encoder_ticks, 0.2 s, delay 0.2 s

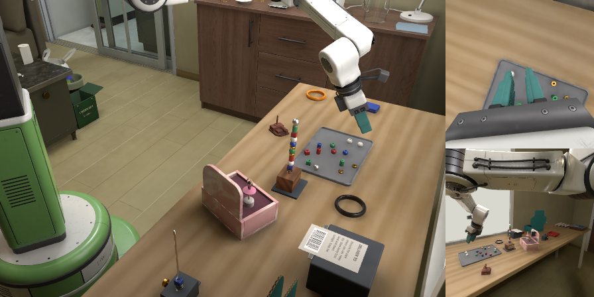R joints -2 92 111 84 -66 -55 113, 824 -372 854, 42 -22 -88, -46 -89 0, 24. Torso joints 393. Base. Camera 60 -1052 1413, 36 75 -56, 90 -43 0
2030,3092,3308,3001,1295,1420,3331,24,393,0,0,2048

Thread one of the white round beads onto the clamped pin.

2027,3058,3338,2939,1307,1470,3357,24,394,0,0,2048
